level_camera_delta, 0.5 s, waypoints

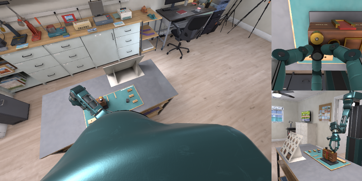R -413 708 265, 1 100 -1, 100 -1 -7, 18, tips 0 -16 152, 15 9 152, -16 9 153. Base. Camera 858, 0 87 50, 100 0 0

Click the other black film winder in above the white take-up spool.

R500513500500500499485t500518490i478488486m523484484 B500500500
